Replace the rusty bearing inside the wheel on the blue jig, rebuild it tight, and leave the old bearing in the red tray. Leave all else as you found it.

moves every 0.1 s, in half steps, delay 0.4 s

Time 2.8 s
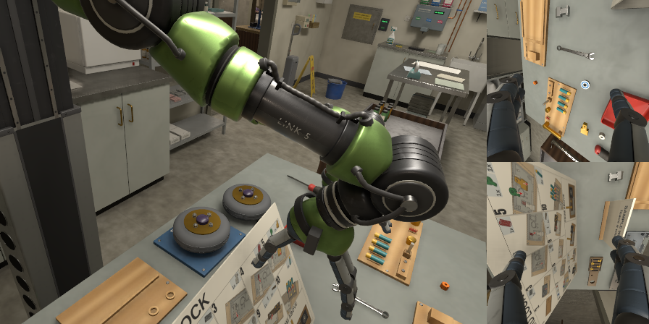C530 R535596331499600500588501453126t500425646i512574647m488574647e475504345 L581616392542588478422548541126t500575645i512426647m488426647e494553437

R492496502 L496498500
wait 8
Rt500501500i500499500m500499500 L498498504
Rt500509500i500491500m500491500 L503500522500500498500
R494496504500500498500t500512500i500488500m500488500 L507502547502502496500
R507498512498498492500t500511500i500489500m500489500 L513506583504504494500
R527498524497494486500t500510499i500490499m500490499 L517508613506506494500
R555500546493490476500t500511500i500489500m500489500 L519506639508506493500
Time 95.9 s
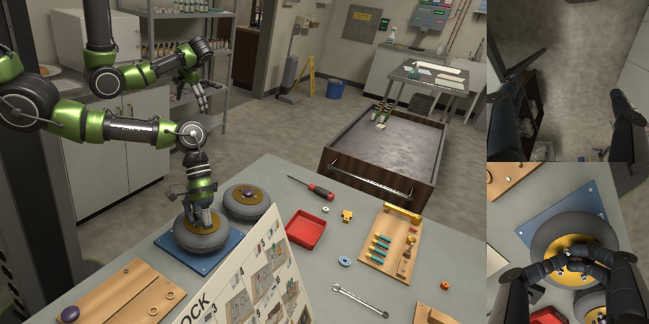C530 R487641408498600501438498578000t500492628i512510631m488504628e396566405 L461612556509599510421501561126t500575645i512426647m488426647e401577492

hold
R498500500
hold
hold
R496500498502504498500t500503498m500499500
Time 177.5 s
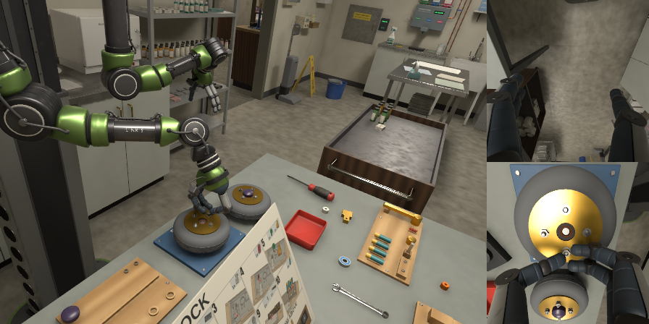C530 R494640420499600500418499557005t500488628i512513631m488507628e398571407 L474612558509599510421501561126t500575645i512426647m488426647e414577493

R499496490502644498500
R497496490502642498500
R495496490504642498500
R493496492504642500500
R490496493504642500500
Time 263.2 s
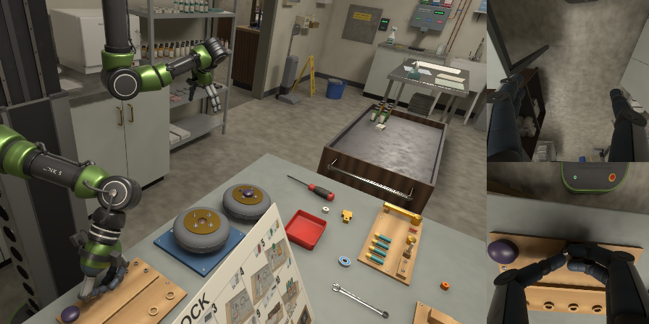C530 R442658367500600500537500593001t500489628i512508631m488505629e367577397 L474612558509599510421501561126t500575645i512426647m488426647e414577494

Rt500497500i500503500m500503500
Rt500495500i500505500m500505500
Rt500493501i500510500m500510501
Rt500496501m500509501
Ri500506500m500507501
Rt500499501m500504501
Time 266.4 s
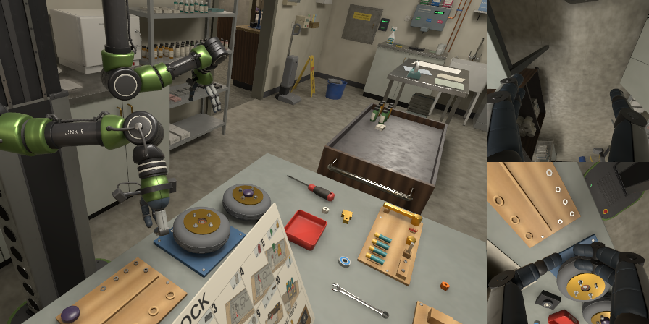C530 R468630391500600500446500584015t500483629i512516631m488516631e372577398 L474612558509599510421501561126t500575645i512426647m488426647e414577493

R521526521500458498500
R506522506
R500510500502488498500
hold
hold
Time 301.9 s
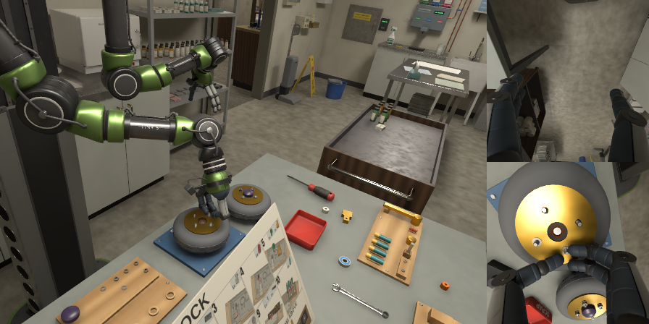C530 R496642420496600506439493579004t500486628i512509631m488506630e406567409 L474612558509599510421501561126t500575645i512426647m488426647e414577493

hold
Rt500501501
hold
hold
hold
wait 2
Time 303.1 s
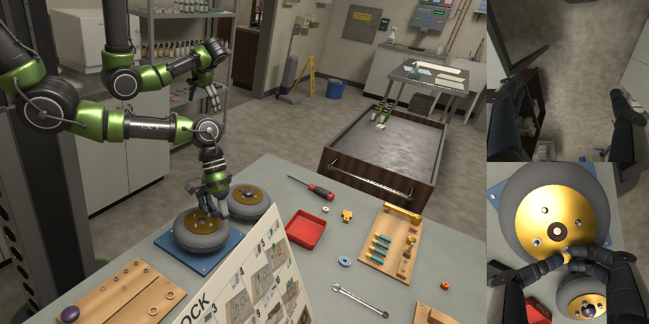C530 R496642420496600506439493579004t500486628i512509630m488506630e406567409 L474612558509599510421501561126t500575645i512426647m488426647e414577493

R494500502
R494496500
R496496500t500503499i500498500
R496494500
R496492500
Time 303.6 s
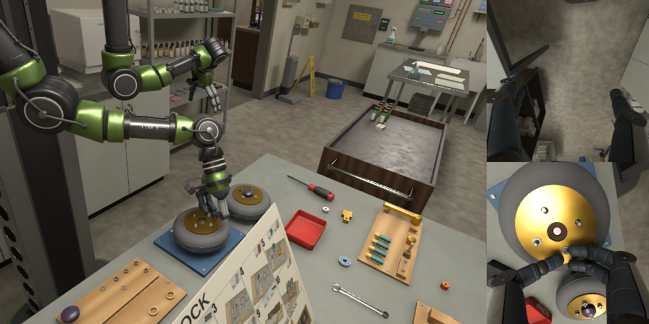C530 R496642421496600506439493579004t500486628i512509630m488506630e406567409 L474612558509599510421501561126t500575645i512426647m488426647e414577493

R496488500i500498500m500499500
R498486498t500501500
R498480498t500501500
R498474498t500501502i500498501m500498501
R498464500t500503502
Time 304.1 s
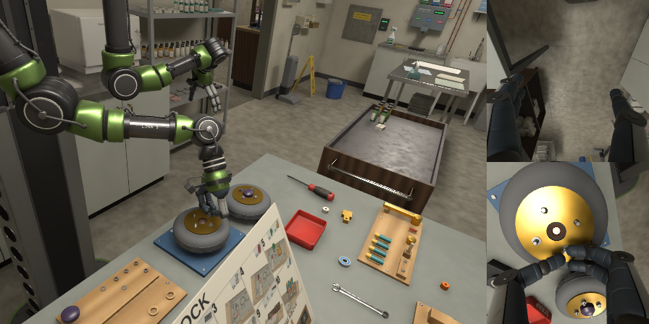C530 R496641421495600506439493579001t500488628i512506630m488506630e405568409 L474612558509599510421501561126t500575645i512426647m488426647e414577493

R498458500i500499501
R496468500t500504500
R496482500t500501499i500499499m500499499
Rt500503498i500497499m500497499
hold
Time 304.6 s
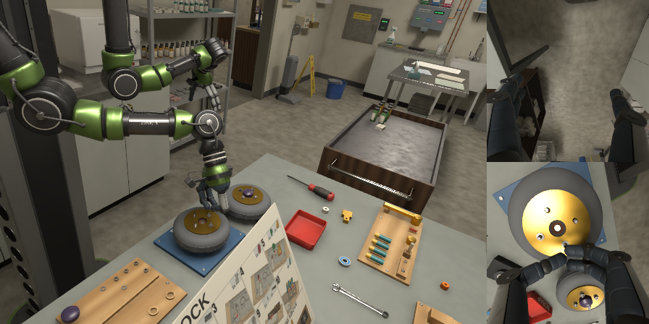C530 R496636421495600506439493579000t500490629i512504631m488504630e404568408 L474612558509599510421501561126t500575645i512426647m488426647e414577493

Ri500498499m500498499
Rt500501500i500500499m500500499
R496502498t500499500i500501500m500501500
R496506498t500496500i500506500m500506500
R496514498t500492501i500511501m500511501
R496524496t500491501i500512501m500512501
R496530496
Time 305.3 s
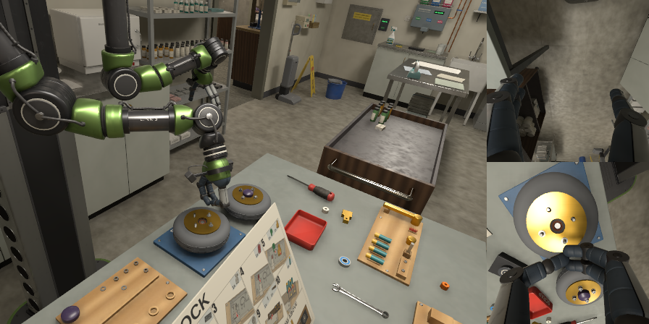C530 R496633421495600506439493579000t500493629i512503630m488503630e404568408 L474612558509599510421501561126t500575645i512426647m488426647e414577493

R494536498
R496532498
R496528500
R498518500
R496512500
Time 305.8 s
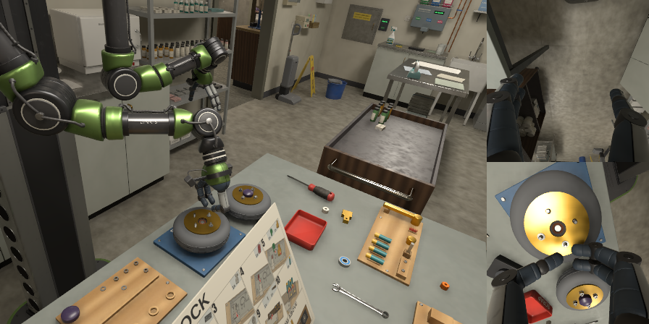C530 R495637420495600506439492579013t500484630i512514631m488514631e404568408 L474612558509599510421501561126t500575645i512426647m488426647e414577493

R496508500
hold
hold
Rt500498502
R494506500500500500500
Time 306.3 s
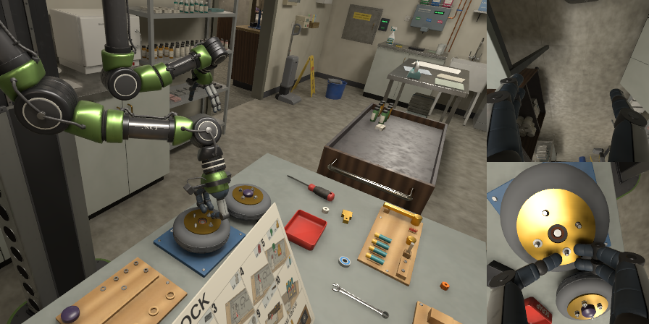C530 R495642420496600506439493579015t500484629i512516631m488516631e405568408 L474612558509599510421501561126t500575645i512426647m488426647e414577493

hold
Rt500497503
Rt500502502i500495499m500495499
R494506502t500503502i500494500m500495500
Rt500504501m500495500
Rt500504501i500495500m500495500
Rt500498501i500494500m500495500
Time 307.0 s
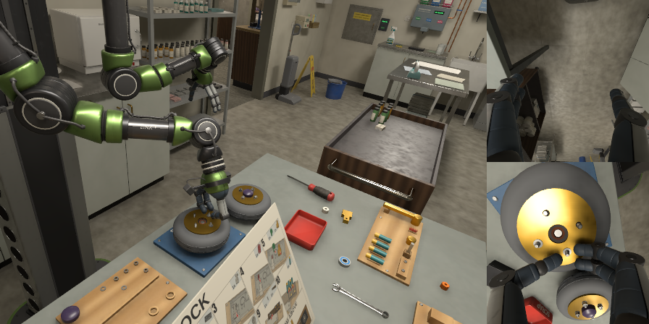C530 R495642420496600505439494579014t500484628i512516631m488516631e405568408 L474612558509599510421501561126t500575645i512426647m488426647e414577493

Rm500495500
Rt500498501i500499499m500497500
Rt500502500i500499498m500500499
Rt500504500i500498498m500500499
Rt500503500m500500499
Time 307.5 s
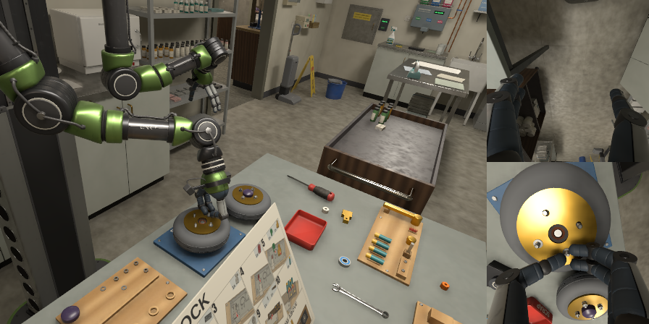C530 R495642420496600505439493579002t500489628i512509631m488509631e405568409 L474612558509599510421501561126t500575645i512426647m488426647e414577493

hold
Ri500496498
hold
hold
R494500500
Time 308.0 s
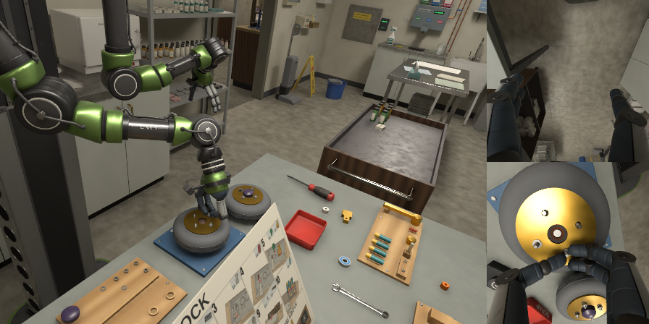C530 R495642420496600505439493579001t500490628i512509631m488507630e405568409 L474612558509599510421501561126t500575645i512426647m488426647e414577493

R494498500
R496496500
R498494498
R498492498
R498490498
R498488500m500499499
R498486500
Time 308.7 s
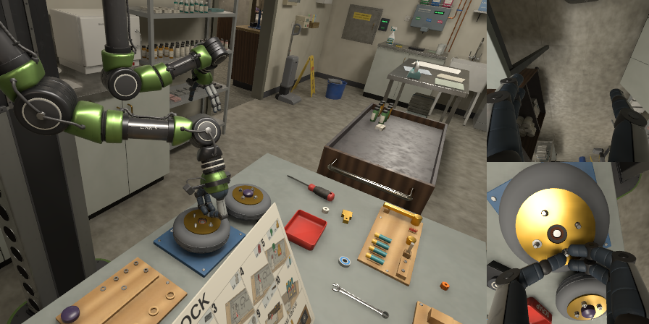C530 R495642420496600505439493579001t500489628i512509631m488507630e405568409 L474612558509599510421501561126t500575645i512426647m488426647e414577493

R496480500t500503499
R496476500
R496466500
R498458500t500503498
R498466498
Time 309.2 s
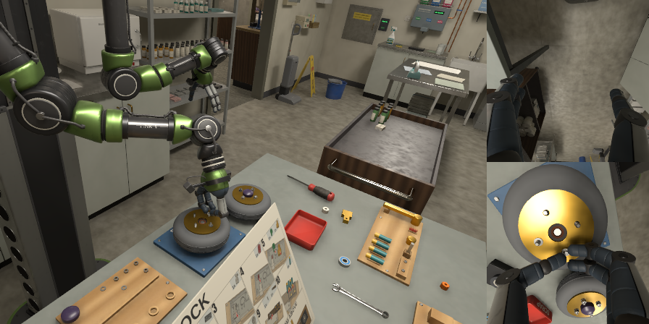C530 R495640420496600506439493579001t500489629i512508631m488506629e404568408 L474612558509599510421501561126t500575645i512426647m488426647e414577493

hold
R496494498
hold
hold
R487498485498504500500
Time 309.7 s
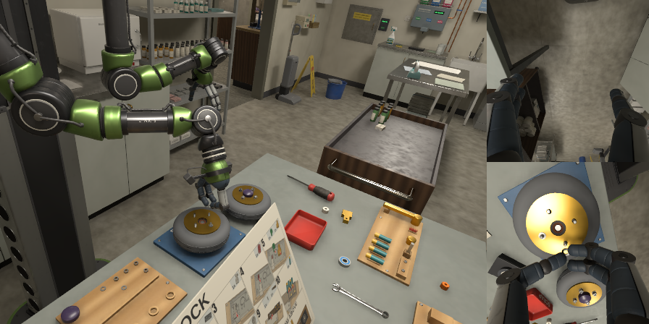C530 R495634420496600506439493579000t500490629i512509631m488506629e403568408 L474612558509599510421501561126t500575645i512426647m488426647e414577493

R472500468498510500500
R451500443498520500500
R435500422498528500500
R418500401496532500500
R409500390496532500500
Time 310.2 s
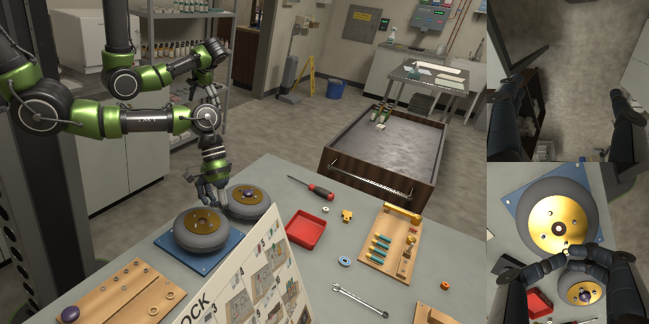C530 R494633419496600505439493579000t500490629i512509631m488506629e403569408 L474612558509599510421501561126t500575645i512426647m488426647e414577493

R403500384496532500500
R403500382496532500500
R403502382496534500500
R403502382496534500500
R403502382496534500500
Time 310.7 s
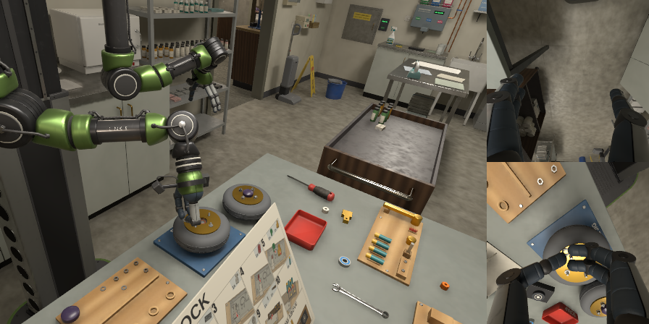C530 R479633400497600504457495590000t500490629i512509631m488506629e390574402 L474612558509599510421501561126t500575645i512426647m488426647e414577493

R403504384496532500500
R411528392496532500500
R421556409496532500500
R448586439496532500500
R472600470496532500500
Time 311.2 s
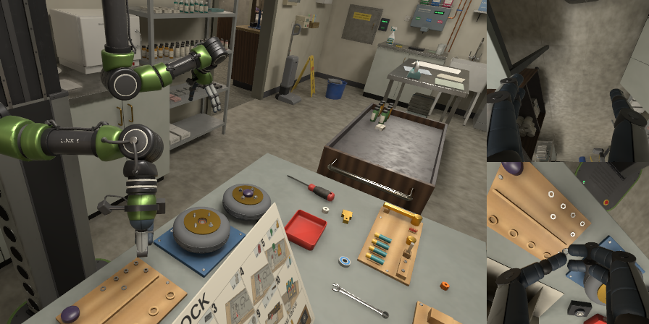C530 R459634375499600503480497598000t500490629i512509631m488506629e372577397 L474612558509599510421501561126t500575645i512426647m488426647e414577493

R491590489496528498500
R498572498496522498500t500503498i500497499
R498548500
R498532502
R498520502
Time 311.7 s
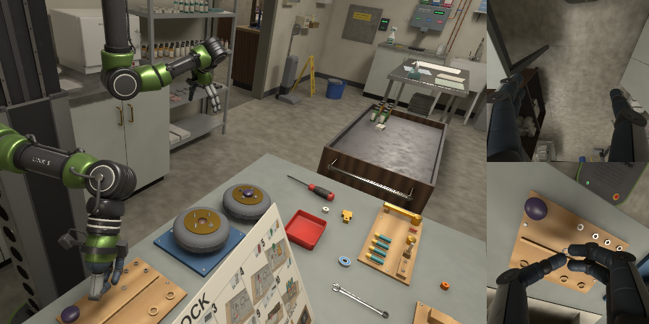C530 R447648360499600501504499600000t500490629i512509631m488506629e365578397 L474612558509599510421501561126t500575645i512426647m488426647e414577494

R498514500
R498508500
hold
hold
Rt500502499i500497499
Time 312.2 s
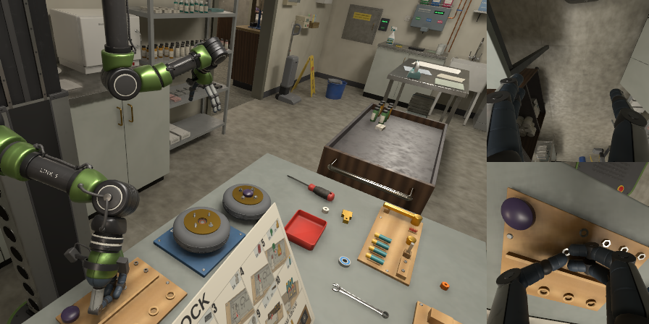C530 R447657360500600500512500599000t500490628i512509632m488506629e368577397 L474612558509599510421501561126t500575645i512426647m488426647e414577493

Rt500501500i500499500
Rt500499500i500501500m500501500
Rt500498500i500503500m500502500
Rt500496500i500504500m500504500
Rt500495500i500506500m500505500
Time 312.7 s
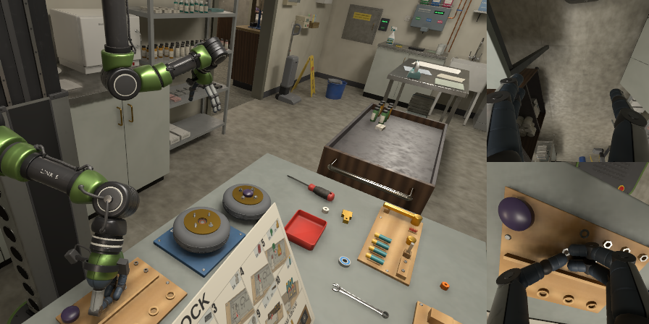C530 R447658360500600500511500599000t500490628i512509632m488506629e368577397 L474612558509599510421501561126t500575645i512426647m488426647e414577493

Rt500493501i500510500m500509501
Ri500510500m500508501
Rt500495501i500507500m500507501
Rt500496501i500501500
Ri500498500
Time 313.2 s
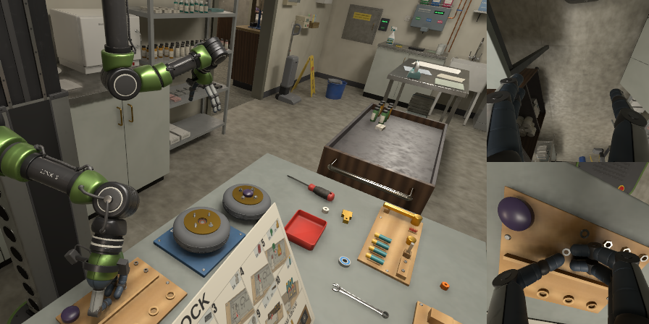C530 R447658360500600500511500599008t500486628i512513631m488510629e368577397 L474612558509599510421501561126t500575645i512426647m488426647e414577493

Rt500497501
R498498500
hold
Rt500498501
Rt500499501
hold
Rt500500501
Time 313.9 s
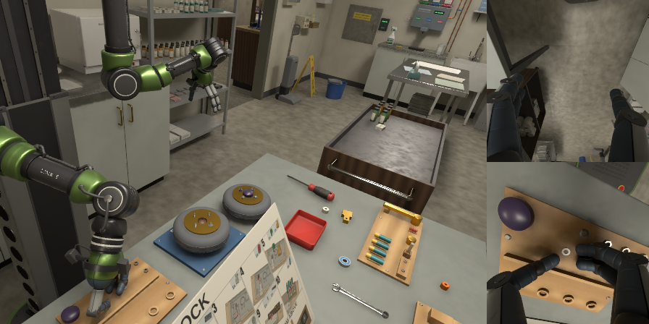C530 R447658360500600500511500599021t500480629i512518631m488518630e368577397 L474612558509599510421501561126t500575645i512426647m488426647e414577493

hold
R498490500500496500500t500501499i500499499
R498474500500488500500t500504498i500497499m500498500
R498448500500478500500
R496420500500466500500m500498499
R502394504500458500500t500500501i500500501m500499500
R509378513500454500500t500502500i500499500m500498500
R532390534500454500500t500500501m500500501
R558424562500454500500i500500501
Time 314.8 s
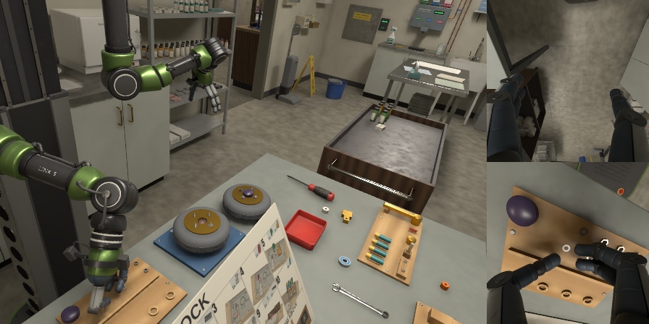C530 R447654360500600500506500600017t500482628i512516630m488517630e366578397 L474612558509599510421501561126t500575645i512426647m488426647e414577493

R581460583500454500500i500500501
R592484596500454500500i500501500
R598494602502452500500
R598498604502452500500
R596498604502452500500
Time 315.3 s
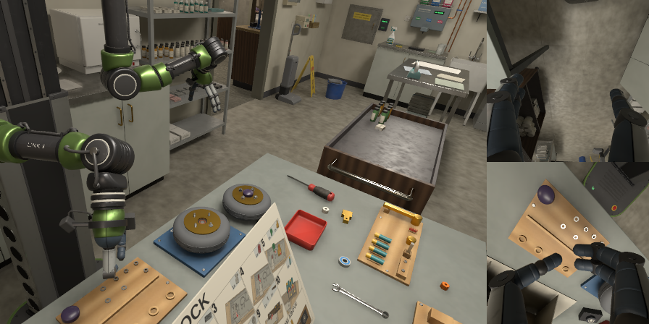C530 R452632365500600499474501596015t500483629i512515630m488516630e362577398 L474612558509599510421501561126t500575645i512426647m488426647e414577494

R596498602502454498500
R596498602502454498500
R596498602502454498500
R588502594500454498500
R573510577500454498500
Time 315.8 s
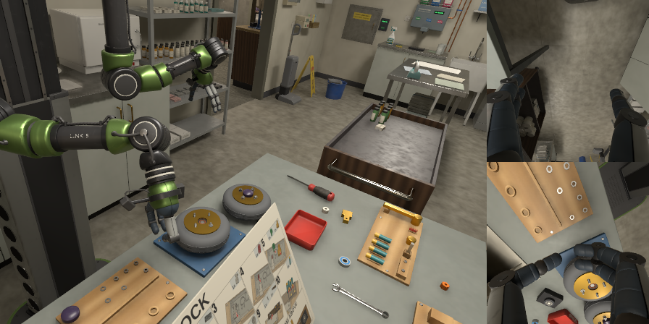C530 R473631386499600499442500581015t500483629i512516630m488516631e376577398 L474612558509599510421501561126t500575645i512426647m488426647e414577493

R551518553502458498500
R526524530502466498500
R509522513502476498500
hold
R498506500
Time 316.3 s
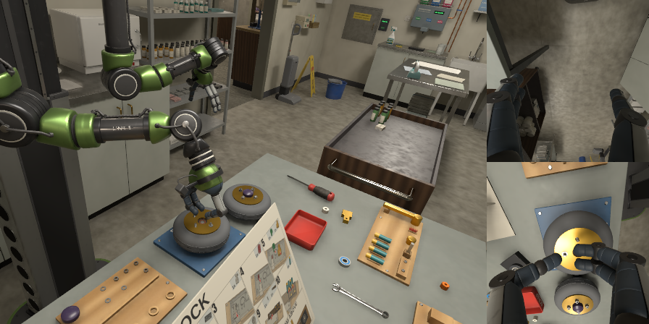C530 R493631407500600499418500557016t500483629i512516630m488516631e393573403 L474612558509599510421501561126t500575645i512426647m488426647e414577493

hold
R498500500500500500500
hold
R498500498
R496506496502500504500
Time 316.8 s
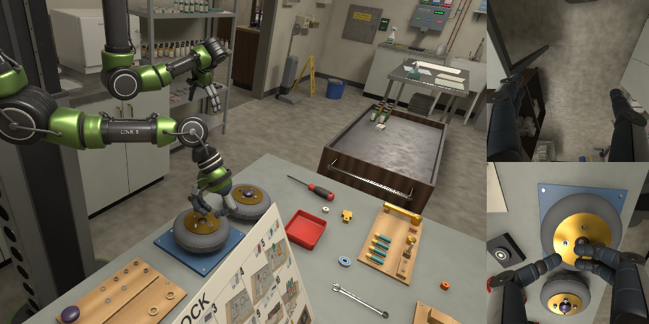C530 R496635411500600500409500542016t500483629i512516630m488516631e395572403 L474612558509599510421501561126t500575645i512426647m488426647e414577493

R496516494504500506500
R498526494505500510500
R498532496503500510500
R498528496
R498522498
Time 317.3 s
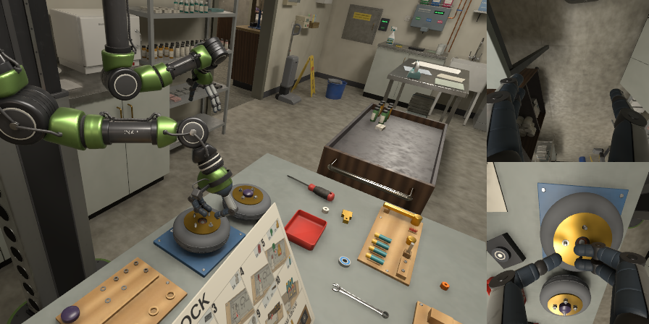C530 R497636411500600500409500542016t500483629i512516630m488516631e396572403 L474612558509599510421501561126t500575645i512426647m488426647e414577493

R496514498502500500500
R496510500
hold
hold
Rt500498502
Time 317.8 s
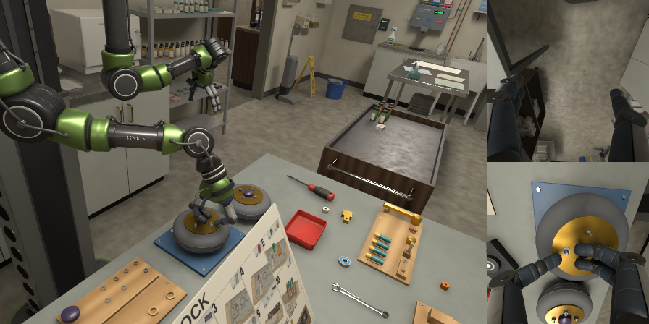C530 R497642410494600502409493542016t500483629i512516630m488516631e400571403 L474612558509599510421501561126t500575645i512426647m488426647e414577493

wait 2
Rt500503502i500495500m500495500
hold
Rt500503501m500495500
Rt500498501i500495500m500495500
R490506501i500495500m500495500
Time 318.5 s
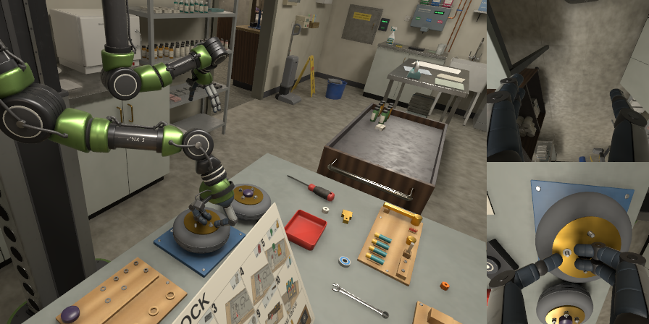C530 R497642410494600503409494542015t500484628i512516630m488516631e400571403 L474612558509599510421501561126t500575645i512426647m488426647e414577493

Ri500495500m500495500
Ri500495500m500495500
Rt500500501i500500499m500500499
Rt500503499i500499498m500499498
Ri500500499
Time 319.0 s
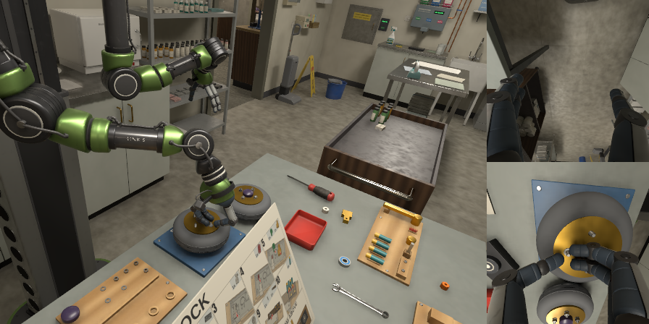C530 R497642410494600503409494542006t500486628i512510630m488509631e400571403 L474612558509599510421501561126t500575645i512426647m488426647e414577493

Rt500503499i500499499
Ri500499500
hold
Rm500499500
hold
